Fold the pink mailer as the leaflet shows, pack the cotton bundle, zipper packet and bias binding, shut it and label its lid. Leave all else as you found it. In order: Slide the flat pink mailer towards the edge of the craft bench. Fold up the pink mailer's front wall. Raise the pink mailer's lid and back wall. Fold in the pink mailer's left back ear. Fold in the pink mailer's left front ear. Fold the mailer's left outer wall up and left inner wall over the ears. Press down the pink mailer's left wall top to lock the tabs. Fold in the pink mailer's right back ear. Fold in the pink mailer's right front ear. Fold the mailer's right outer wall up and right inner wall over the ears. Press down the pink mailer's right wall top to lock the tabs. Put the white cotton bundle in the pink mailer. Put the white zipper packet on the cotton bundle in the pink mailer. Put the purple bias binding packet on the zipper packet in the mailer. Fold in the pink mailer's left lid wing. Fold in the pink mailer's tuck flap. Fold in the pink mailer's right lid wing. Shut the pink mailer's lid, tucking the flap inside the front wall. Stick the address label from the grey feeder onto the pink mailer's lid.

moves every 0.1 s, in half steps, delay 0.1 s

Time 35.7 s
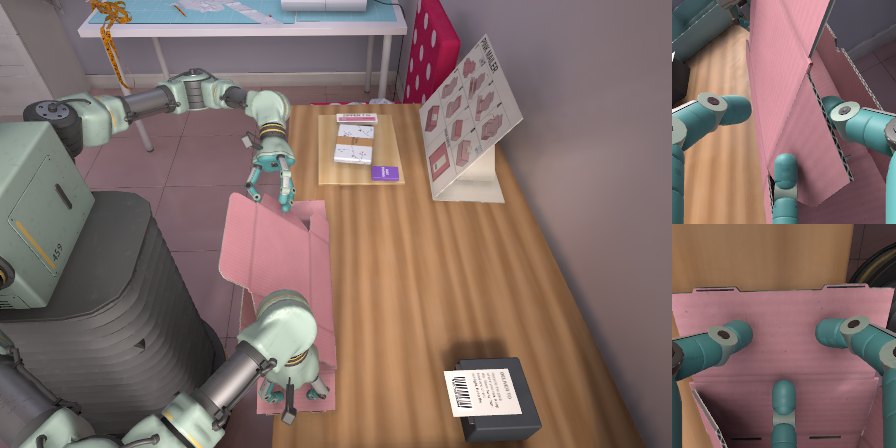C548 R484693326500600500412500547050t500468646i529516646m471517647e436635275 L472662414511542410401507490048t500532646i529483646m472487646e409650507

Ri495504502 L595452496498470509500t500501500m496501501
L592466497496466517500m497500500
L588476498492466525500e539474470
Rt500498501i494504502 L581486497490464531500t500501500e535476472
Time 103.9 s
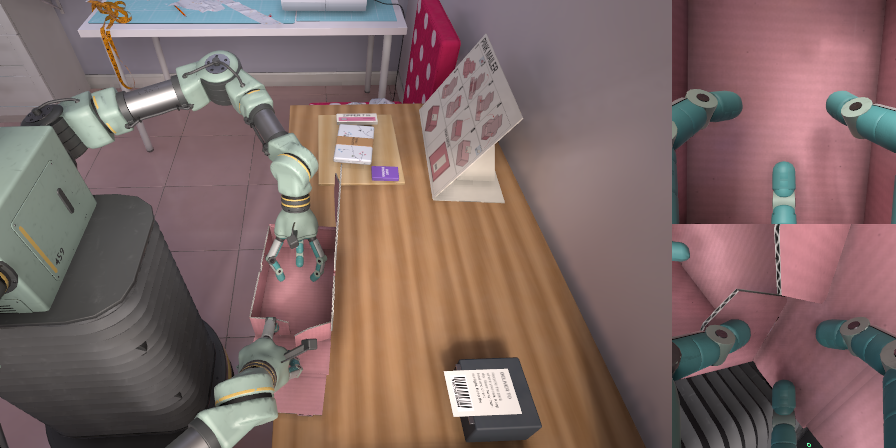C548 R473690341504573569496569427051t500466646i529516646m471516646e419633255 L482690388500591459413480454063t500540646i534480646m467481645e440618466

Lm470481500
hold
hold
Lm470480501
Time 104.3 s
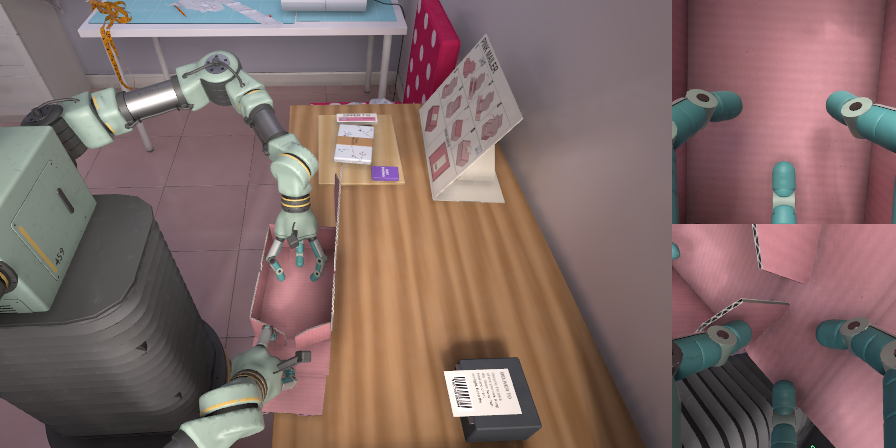C548 R472690339507573568492568427050t500467646i529516646m471516646e416633253 L482690388500591458413479454062t500540646i534480646m468481645e440618466

R494494498 L496518507
R471480478 L496502505
R446466462500502500500 L496480502
R432474463508518494500 L496462486507502501500
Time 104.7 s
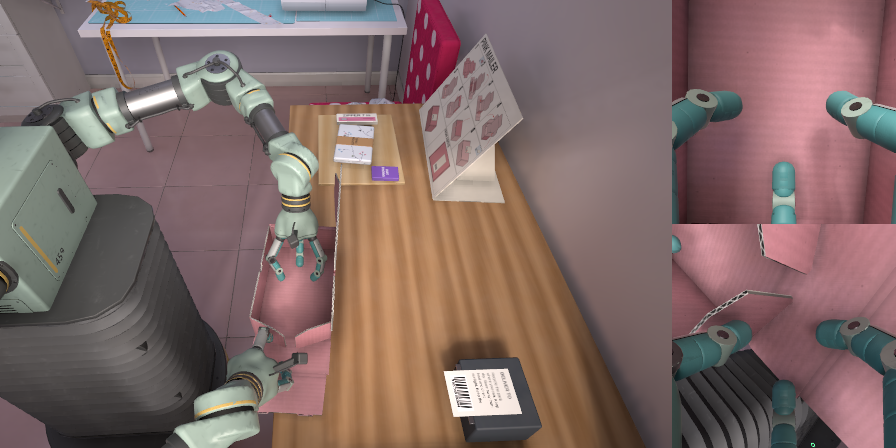C548 R469688336507573568492568427050t500467646i529516646m471516646e414633252 L482689388500591459414479454065t500540646i534480646m465479646e440618466

R430492480517536489500 L497452466513504500500
R439508495524544487500 L497452448518504500500m493497499
R449512501523540488500 L498454443521504500500m518512500
R458516506520536488500 L498460443523504498500m524516500
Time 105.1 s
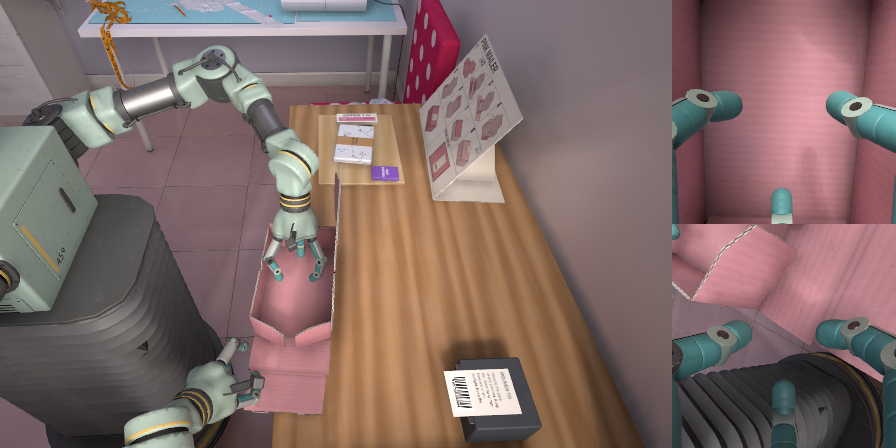C548 R458687333527564572483576438050t500467646i529516646m471516646e396634242 L482681382499594467413483454084t500540646i534480646m440464647e441611459

R465514510519530490500 L499468452518504500500m522514499
R477512509514522493500 L497478466511504499500m512508499
R485508506510514495500 L497488479506502500500
R492510504505512497500 L499492483504500498500
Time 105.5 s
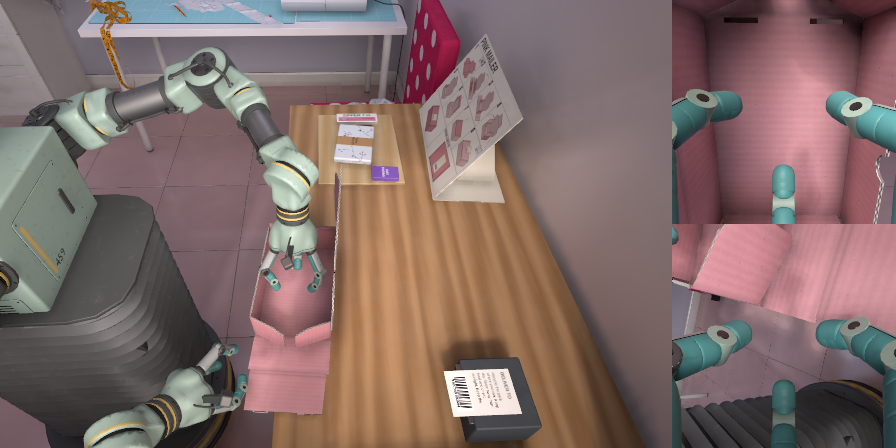C548 R453689333542555572478583449050t500467646i529516646m471516646e386637239 L482677374498597477412488455066t500540646i534480646m463479646e442605444

R492510504505510497500 L499492483503500500500
R492510504505510497500 L497490482503502500500
R492510501505510497500 L496490483503502500500
R490510502505510497500 L496490483
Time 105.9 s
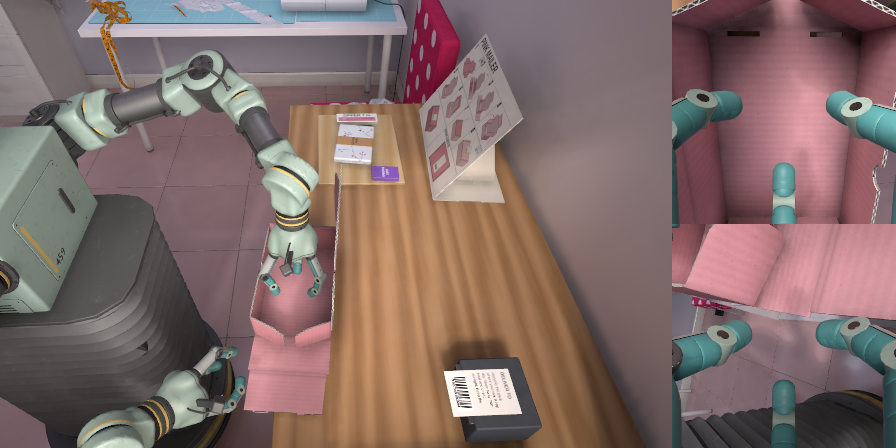C548 R452691333548552571476585454050t500467646i529516646m471516646e384639238 L482676371498598479411489455064t500540646i534480646m465480646e442604439

R492510504505510497500 L496492483504500498500
R490510505505510497500 L499492483
R492510504505510497500e489526501 L497492482504500498500
R492510504505508497500e483536501 L499492483503500500500
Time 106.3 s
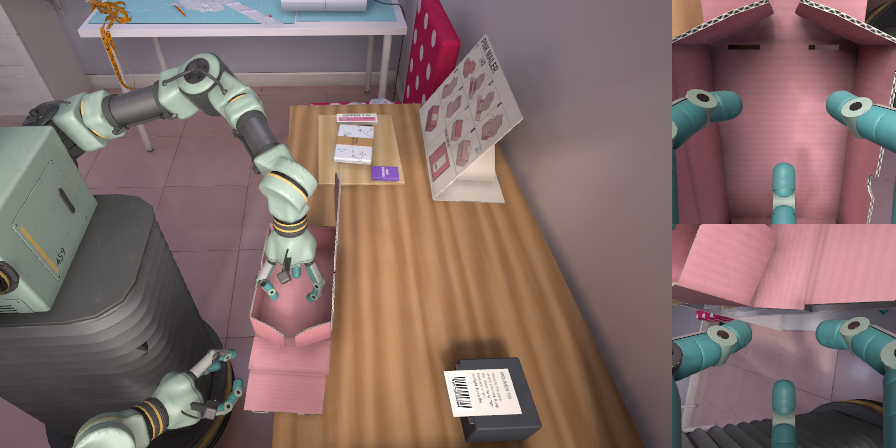C548 R451694334554548569475588459050t500467646i529516646m471516646e382641238 L482674367499598481411490455064t500540646i534480646m465480646e442604434

R495510506505506497500e480546502 L496492486
R498514506505506497500e479554503 L496496489
R497514500504508498500e475554505 L496496489
R498514493504510498500e471546504 L498496487
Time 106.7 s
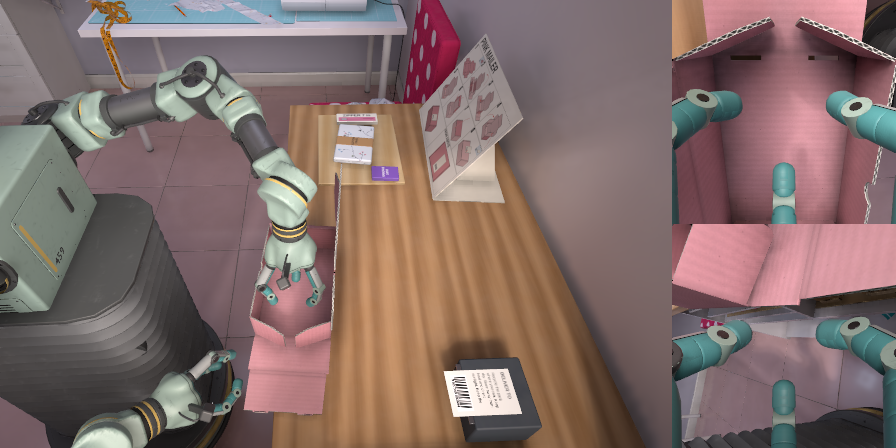C548 R451696334557545569475589463050t500467646i529516646m471516646e379648238 L482674364499598483411491455064t500540646i534480646m465480646e442603431

R497512495503508497500e475540505 L496496486
R500512497503506497500e479538506 L498496487
R498512499503506497500e481536507 L496496489
R498512499504506498500e479536509 L496496489
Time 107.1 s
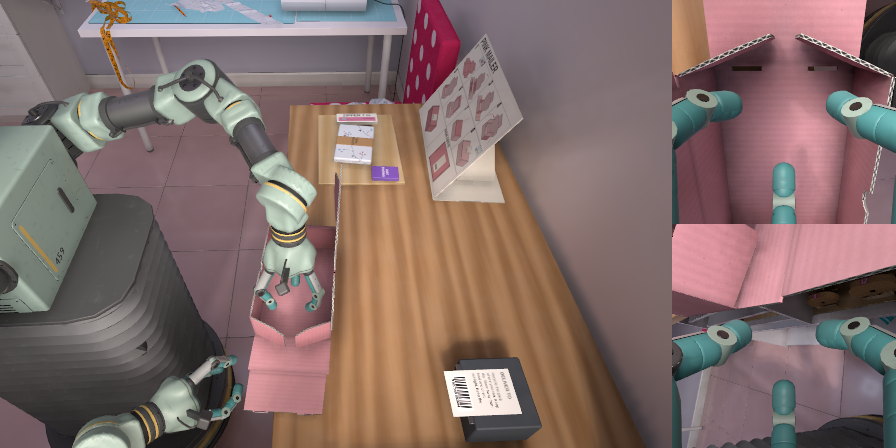C548 R451699333561542567475590466050t500467646i529516646m471516646e374656239 L482673361499598483411491455064t500540646i534480646m465480646e441603428

R498512499504506498500e479536509 L496496489
R498512499504506498500e481536510 L498496487
R498512499503506497500e480536512 L498496487
R498512499503508497500e480536512 L496496489
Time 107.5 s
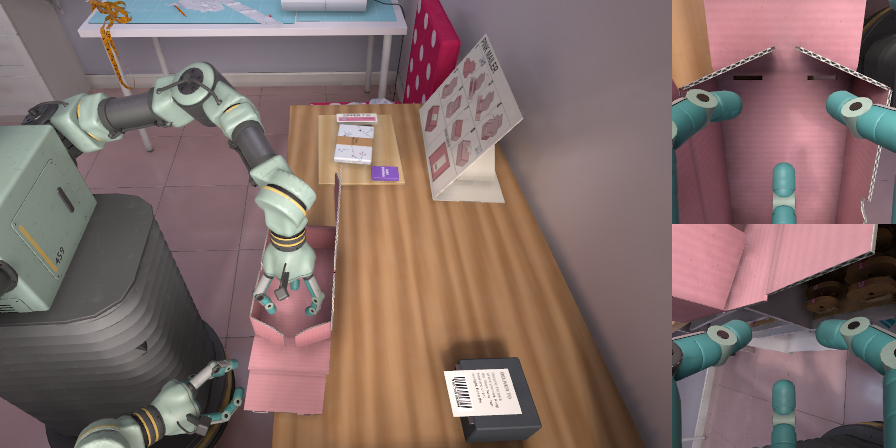C548 R451701332564540566474592469050t500467646i529516646m471516646e370662241 L482673358499598483411491455064t500540646i534480646m465480646e441603426

R498510499e480534512 L496496489
R499510502501506498500 L496496489
R499510502504506498500 L498496487
R503522500505510497500 L497500479
